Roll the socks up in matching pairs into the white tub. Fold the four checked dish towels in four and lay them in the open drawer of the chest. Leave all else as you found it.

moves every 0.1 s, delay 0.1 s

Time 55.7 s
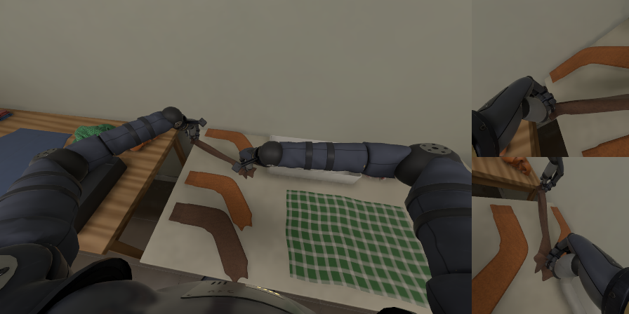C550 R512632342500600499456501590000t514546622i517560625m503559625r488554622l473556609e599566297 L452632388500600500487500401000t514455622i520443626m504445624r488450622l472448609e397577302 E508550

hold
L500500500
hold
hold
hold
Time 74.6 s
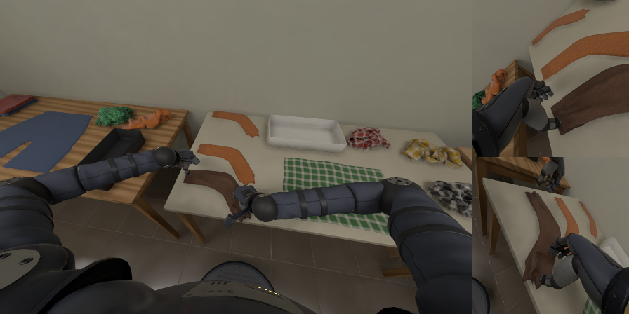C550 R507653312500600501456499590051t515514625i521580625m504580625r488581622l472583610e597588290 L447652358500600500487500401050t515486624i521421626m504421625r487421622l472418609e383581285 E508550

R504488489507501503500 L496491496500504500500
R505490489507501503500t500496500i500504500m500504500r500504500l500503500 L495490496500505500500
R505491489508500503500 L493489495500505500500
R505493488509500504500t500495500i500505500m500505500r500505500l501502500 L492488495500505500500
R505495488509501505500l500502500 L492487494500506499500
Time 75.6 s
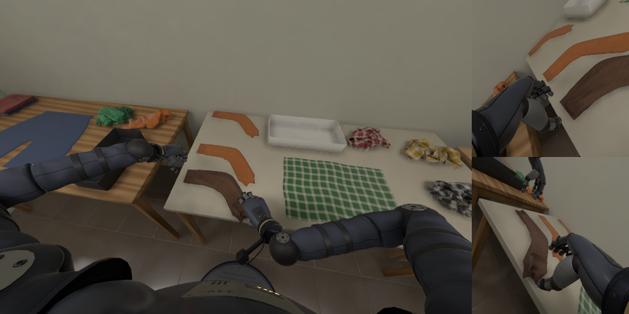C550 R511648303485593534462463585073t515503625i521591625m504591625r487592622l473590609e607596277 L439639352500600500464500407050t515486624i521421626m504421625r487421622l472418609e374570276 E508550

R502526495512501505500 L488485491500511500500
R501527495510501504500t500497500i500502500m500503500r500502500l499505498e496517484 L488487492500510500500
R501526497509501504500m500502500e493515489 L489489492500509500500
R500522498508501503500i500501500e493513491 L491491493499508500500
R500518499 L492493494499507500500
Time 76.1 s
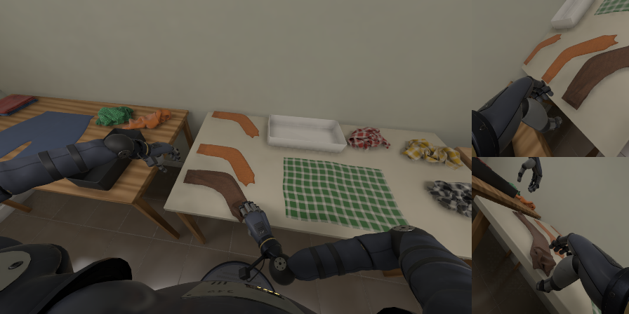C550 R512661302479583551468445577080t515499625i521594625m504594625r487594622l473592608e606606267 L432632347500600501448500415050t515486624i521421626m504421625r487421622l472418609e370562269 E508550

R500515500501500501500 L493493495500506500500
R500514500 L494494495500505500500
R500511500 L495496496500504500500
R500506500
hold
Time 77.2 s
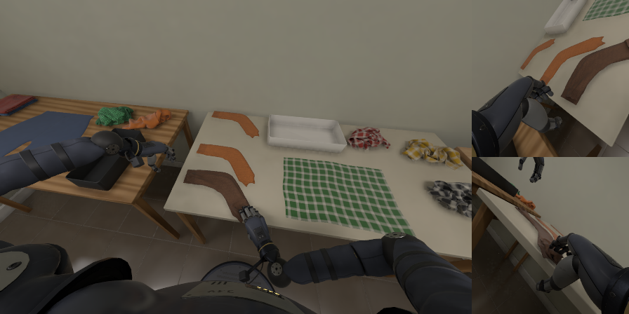C550 R512670302478582553468442575080t515499625i521594625m504594625r487594622l473593608e603610264 L429629345500600500440500420050t515486624i521421626m504421625r487421622l472418609e368559265 E508550

R500505500
hold
hold
hold
R500502499
R500504499499500500500t500499500r500499500l500502499e498500503
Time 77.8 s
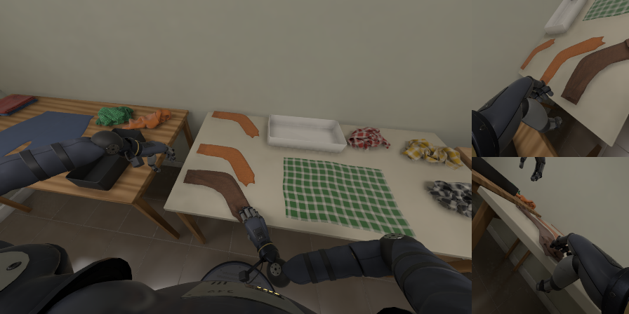C550 R512672302478582553468442575080t515499625i521594625m504595625r487594622l473593608e603611264 L429629345500600500440500420050t515486624i521421626m504421625r487421622l472418609e368559265 E508550

R500504498t500504500i500497500m500498500r500494500l500498501
R501502497t500502500i500497500m500497500r500498500l500501500
R502501495t500506501i500495501r500496500l499499500
R502501493t500516500i500489501m500493500r500496500l500499500
R503501491t500502500i500496501m500499501r500496500
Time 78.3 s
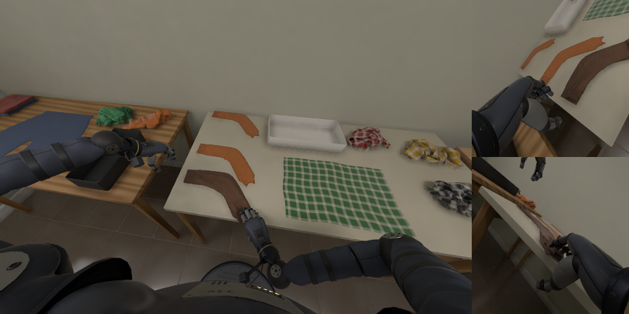C550 R512672300478582553469442576078t515502625i521594625m504595625r487592622l473591609e603611264 L429628345500600500440500420050t515486624i521421626m504421625r487421622l472418609e368559265 E508550

R504501491t500511499i500491500m500496500
R504501491499500499500t500496499i500501500m500496500r500498500l499502499
R503500492t500500499r500495500l499500499
R503500494m500495500r500496500l499500499
R502499495t500502500m500495500r500495500l499501499
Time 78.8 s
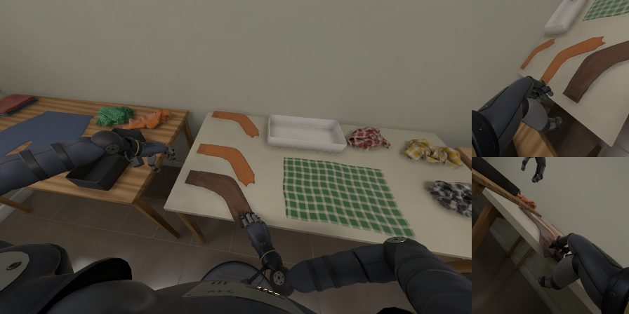C550 R513672296478582553468443576068t515509624i521593625m504591625r487586622l473584611e604611261 L429628345500600500440500420050t515486624i521421626m504421625r487421622l472418609e368559265 E508550

R502499495m500495500l499502499
R502499496m500495500l499503498
Rm500495500l499503498
R500500499m500495500l499508498
Rm500495500
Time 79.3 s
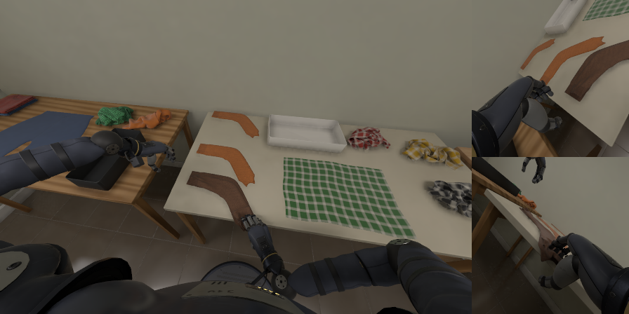C550 R514671294478582553468443576064t515511624i521593626m504587625r487583622l473582611e605611261 L429628345500600500440500420050t515486624i521421626m504421625r487421622l472418609e368559265 E508550

Rt500507500i500496501m500498500r500502500
Rt501520497i500489500m500495499l500502499
Rt500499500i500494500m500496500r500499500l500496500
Rt500502500i500501500m500497500r500499500
Rt499488501i500495499m500496500r500498500l499498500
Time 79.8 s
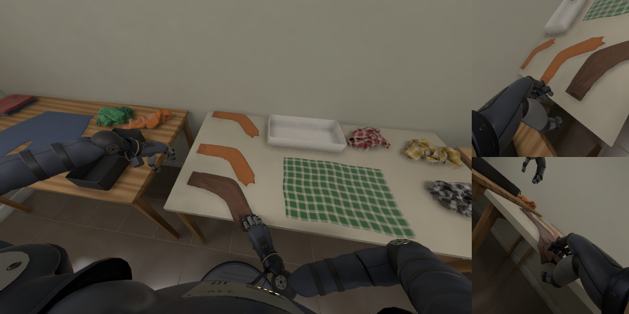C550 R514671294478582553468443576051t515520624i521586626m504585625r487584622l473587609e605611261 L429628345500600500440500420050t515486624i521421626m504421625r487421622l472418609e368559265 E508550

Ri500493499m500496500l500498500
Ri500492499m500495500l500499500
Ri500494500
Rm501495500
hold
Ri500496500
Rm500495500
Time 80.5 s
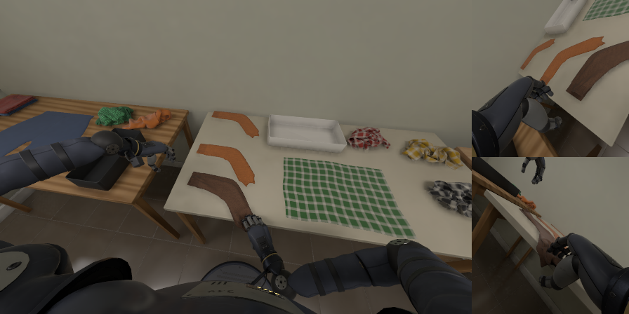C550 R514670294478582553468443575055t515512624i521581625m504582625r487582622l472585609e605611261 L429628345500600500440500420050t515486624i521421626m504421625r487421622l472418609e368559265 E508550

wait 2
R501504499501500500500
R501505499503500501500i500498500
R501506499504500502500
R501506500505500503500i499498500
R501506500506501503500e494504499
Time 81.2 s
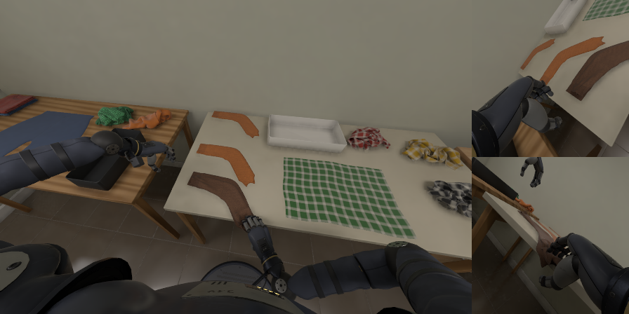C550 R514671294476578558470437572055t515512624i521581625m504583626r487582622l472585609e605612260 L429628345500600500440500420050t515486624i521421626m504421625r487421622l472418609e368559265 E508550

R501505500507501503500
R500504500508500503500i500498500
R500504500508500503500t500503500i500495500m500497500r500497500l500497500
R500502501509500504500t500505500m500499500r500495500l500495500
R500501501509500504500t500508500i500495500r500492500l500492500
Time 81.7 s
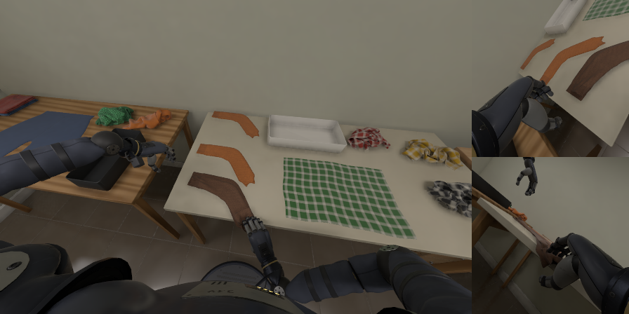C550 R514672295472566569475425561053t515513624i521579625m504582626r487581622l472583609e601615258 L429629345500600500440500420050t515486624i521421626m504421625r487421622l472418609e368559265 E508550

R499498502508500503500t500504500i500495500m500501500r500495500l500495500
R499496502505500502500t500506500i500492500r500492500l500493500
R499495502503500502500i500495500m500499500r500497500l500498500
R499494503t501508499i500497499m500496499r500498500l500498500
R499494503t500501500i500497500m500497500r500497500l500498500
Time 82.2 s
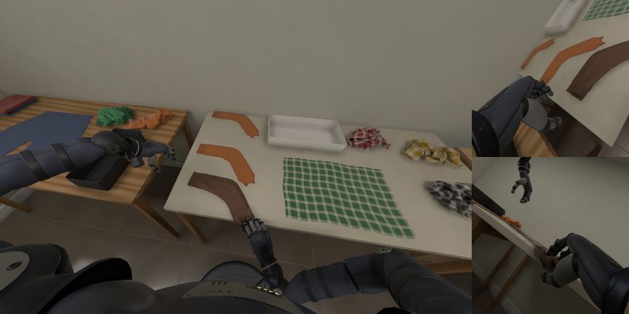C550 R513671296469557576478418553040t515521624i521571625m504581626r487572622l472574609e599617257 L429629345500600500440500420050t515486624i521421626m504421625r487421622l472418609e368559265 E508550

R499495503t500503500i500495500m500495500r500494500l500495500
R499496502t500502500i500497500m500495500l500495500
R499496502t500503500i500495500m500495500r500494500l500495500
Rt500503500i500495500m500495500r500494500l500495500
Rt500503500m500495500r500494500l500495500
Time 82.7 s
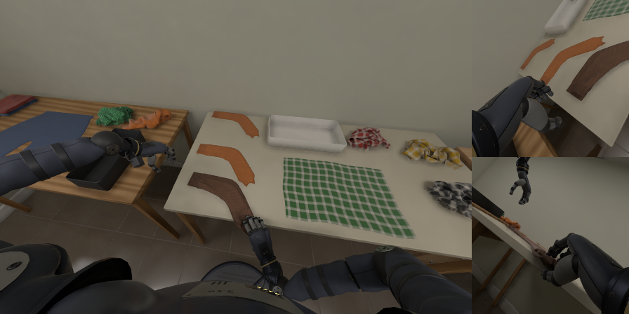C550 R513668297469557576478418553029t515526624i521565625m504574625r487565622l472568609e600617258 L429629345500600500440500420050t515486624i521421626m504421625r487421622l472418609e368559265 E508550

Rt500503500i500495500m500495500r500494500l500495500
Rt500504500i500495500m500495500r500494500l500495500
Ri500495500m500495500r500494500l500495500
Rt500504500i500495500m500495500r500494500l501494500
Rt500504500i500495500m500495500r500494499l501494500
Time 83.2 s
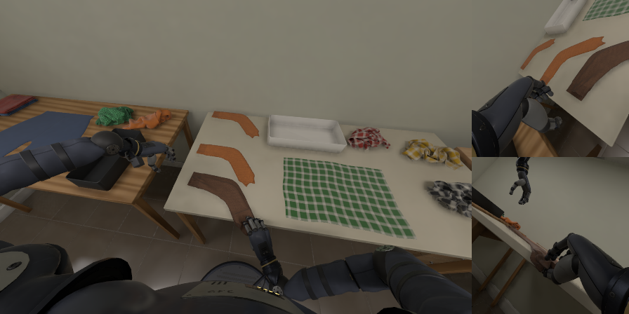C550 R513668297469557576478418553017t515530624i521558625m504566625r487556622l472560609e600617258 L429629345500600500440500420050t515486624i521421626m504421625r487421622l472418609e368559265 E508550

Rt500504500i500495500m500495500r500494499l500494500
R500500500t500504500i500494500m500495500r500493499l500495500
Rt500504500i500494499m500495500l500495500
Rt500505500i500493498m500495500r501498499l500495500
Rt500505500m500495500
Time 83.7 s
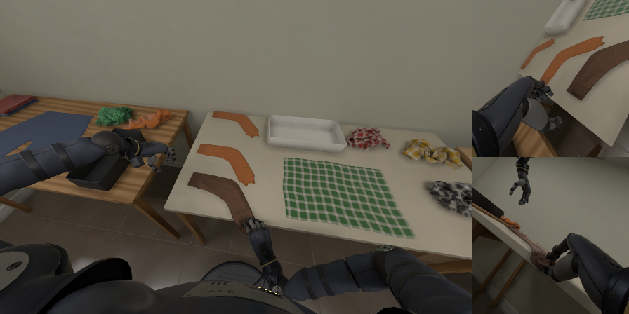C550 R513668297469557576478418553005t515535625i521551626m504559625r486551623l472552610e600617258 L429629345500600500440500420050t515486624i521421626m504421625r487421622l472418609e368559265 E508550

Rt500507500m500495500
Rt500503500i500499500m500494500
Rt500502499m500494499
Rm500493499
Rt501518495i499491497m500494497r500497499
Rt503533487i498483493m501490495r501496498
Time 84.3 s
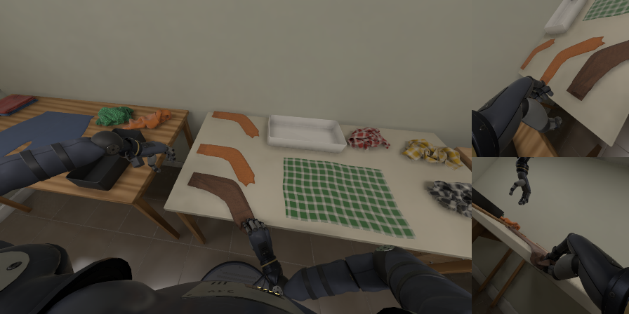C550 R513667297469557576478418553003t515535625i522551626m504554627r487552622l472549609e600617258 L429629345500600500440500420050t515486624i521421626m504421625r487421622l472418609e368559265 E508550

Rt506544476i497477488m501487492r501494497
Rt506544476i497475488
hold
Rt506542476
Rm501487493
hold
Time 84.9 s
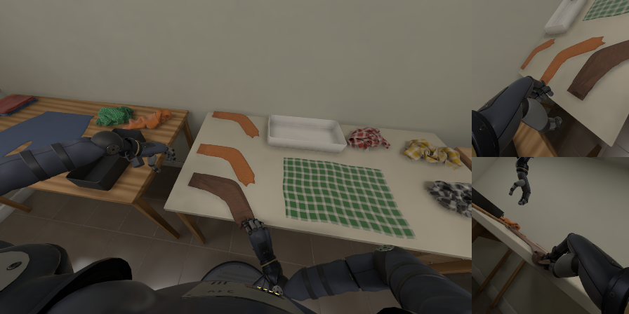C550 R513667297469557576478418552000t515540625i522552626m504554626r488549621l472549609e600616258 L429629345500600500440500420050t515486624i521421626m504421625r487421622l472418609e368559265 E508550

hold
hold
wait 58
R500500500496500499500
R500496500493500497500
R500494501492500497500
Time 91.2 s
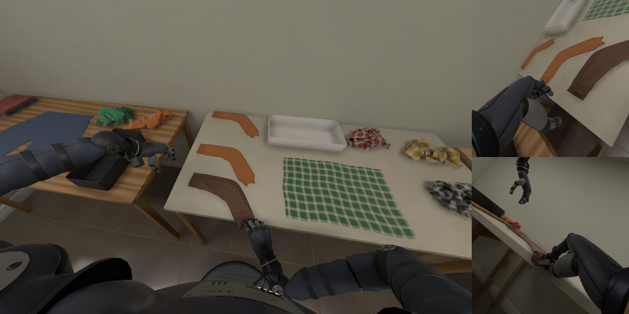C550 R513667297469560574477420555000t515540625i522552626m506554626r488548620l472549609e600616258 L429629345500600500440500420050t515486624i521421626m504421625r487421622l472418609e368559265 E508550

R500493502492500497500e507492506
R500492502492500497500e507492507
R500492501492500497500
R499492502492500497500
R499493502491499497500
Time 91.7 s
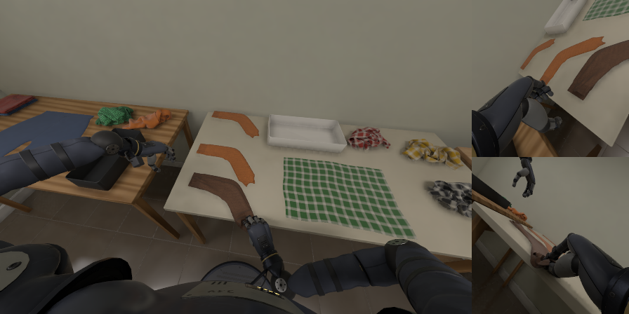C550 R512663298474573563472432568000t515540625i522552626m506553626r488546619l472549609e605611261 L429628345500600500440500420050t515486624i521421626m504421625r487421622l472418609e368559265 E508550

R500493502490499496500
R499493503490500496500
R498493504490500496500
R498493505489500495500
R499493505488500495500e500488515
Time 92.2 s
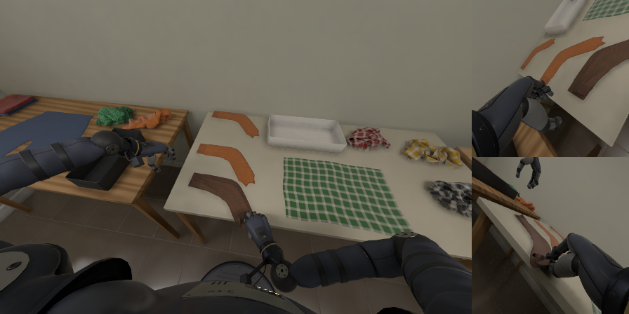C550 R512660299480586548467448579000t515540625i522552626m506553626r488546619l472549609e607607265 L429628345500600500440500420050t515486624i521421626m504421625r487421622l472418609e368559265 E508550

R498493506488499495500
R497493507487499495500
R497493507487500494500
R497494507487500494500
R497495508486500494500
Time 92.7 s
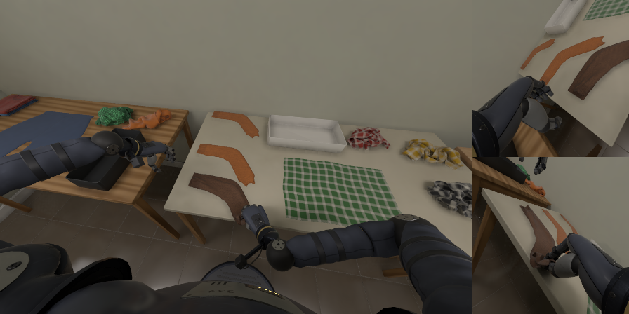C550 R511657301488595528462470587000t515540625i522552626m506553626r488546619l472549609e606602272 L429629345500600500440500420050t515486624i521421626m504421625r487421622l472418609e368559265 E508550

R497496509485499494500e490484523
R497497509485499494500e490483523
R496498509485500494500e488484522
R497500508485500493500 L500500500
R497500508486499493500
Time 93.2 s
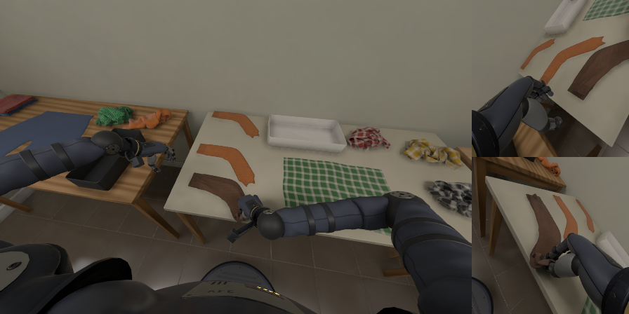C550 R510656305499600501460499592000t515541625i522552626m506553626r488546619l472549609e601594284 L429629345500600500440500420050t515486624i521421626m504421625r487421622l472418609e368559265 E508550

R496500509486499494500
R496501509485500494500
R496501509486500494500
R496501509486499494500
R496501509487499494500
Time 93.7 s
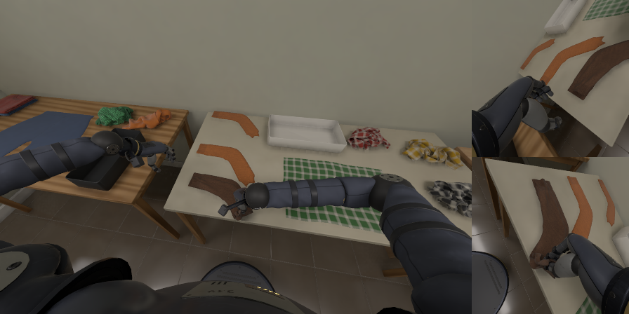C550 R508656309512595472460530587000t515541625i522552626m506553626r488546619l472549609e591587294 L429629345500600500440500420050t515486624i521421626m504421625r487421622l472418609e368559265 E508550

R497501509487500494500
R497502508488500494500e482493511
R497502508489500495500
R497502507489500495500
R497502507489499496500
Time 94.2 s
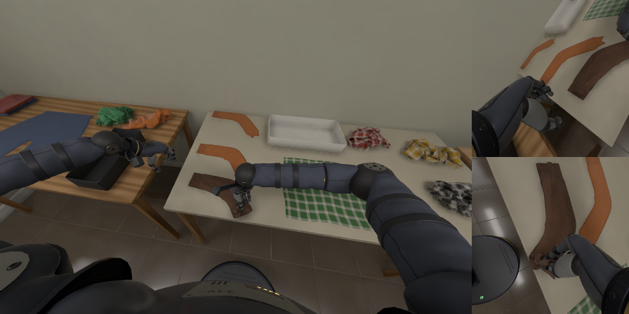C550 R507657312521586454464551578000t514541625i522552626m506553626r488546619l472549609e584584298 L429629345500600500440500420050t515486624i521421626m504421625r487421622l472418609e368559265 E508550

R497503506490499496500
R497504506491500495500
R498505506492500495500
R498505505492499496500
R498505505492499497500
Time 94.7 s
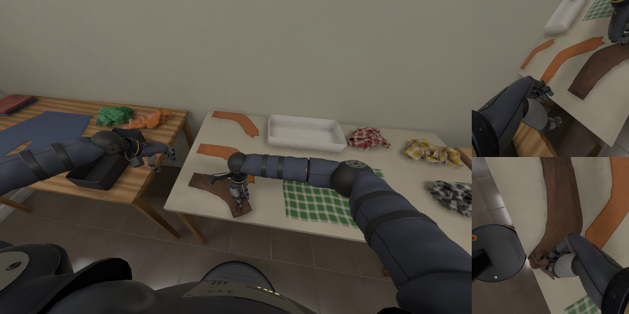C550 R505658315529573438469568566000t514541625i522552626m506553626r488546619l472549609e572585301 L429628345500600500440500420050t515486624i521421626m504421625r487421622l472418609e368559265 E508550

R498506505493500496500
R498506505493500496500
R498505504493499497500
R498504504494500497500
R499503503497500498500
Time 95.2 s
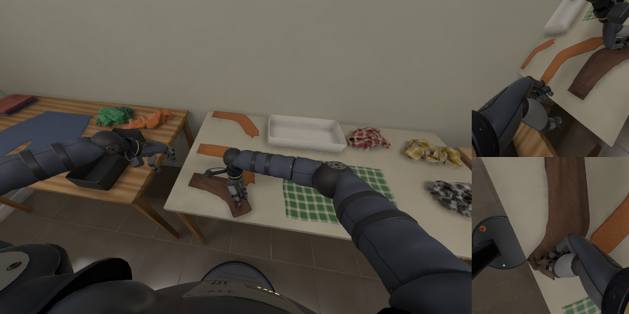C550 R504661317534563430472578556000t514541625i522552626m506553626r488546619l472549609e564587301 L429628345500600500440500420050t515486624i521421626m504421625r487421622l472418609e368559265 E508550

hold
hold
R500500499500500500500
hold
R500500500
hold
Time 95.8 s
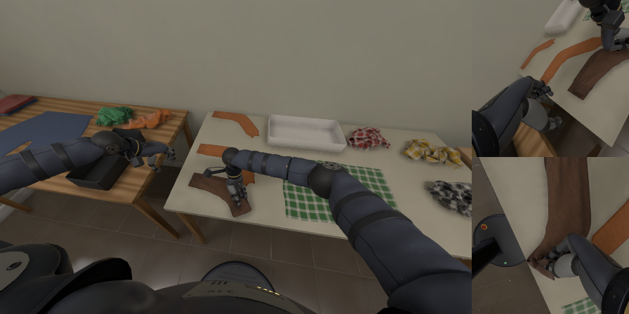C550 R504661318534561429473579555000t514541625i522552626m506553626r488546619l472549609e561587301 L429628345500600500440500420050t515486624i521421626m504421625r487421622l472418609e368559265 E508550

hold
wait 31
R500499501e499504498
R499499502e498506497
R499499503e498505497
R499498504t506540477e498504498
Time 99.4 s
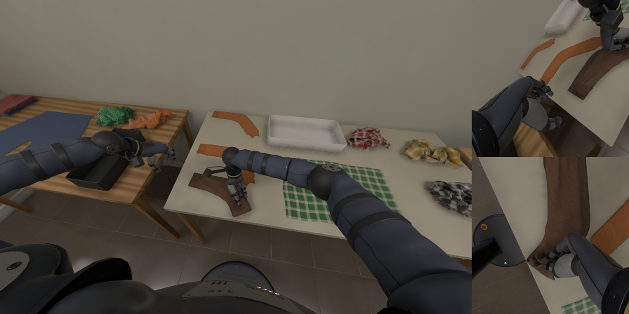C550 R504661319534561429473579555000t514541625i522552626m506553626r488546619l472549609e560589300 L429629345500600500440500420050t515486624i521421626m504421625r487421622l472418609e368559265 E508550

R499496503t505531484i497481491m498491495r500503501l500503500
R499496502t502513495i498493497m498497498r499507502l499505500
R499496502t501491500i499509499m499509500r499517502l499516501
R500497501t501488500i499511499m500511500l500512500
Rt502487500i500512499m500511500
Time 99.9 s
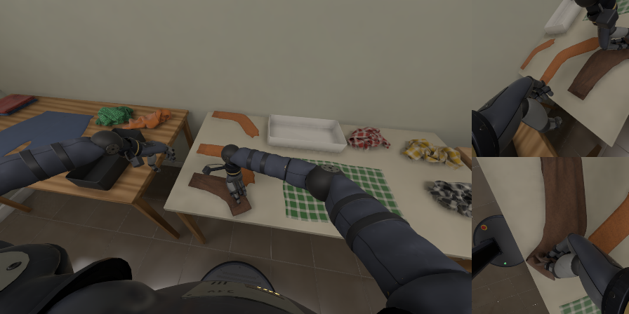C550 R503659320534561429473579555000t514541624i521555626m504555625r488553621l471555610e559589300 L429628345500600500440500420050t515486624i521421626m504421625r487421622l472418609e368559265 E508550

Rt500493500i500506500m500505500r500504500l501504499
Rt500498500i500501500m500501500
Rt500501500i500498500m500499500
hold
Rt500501500m500499500
hold
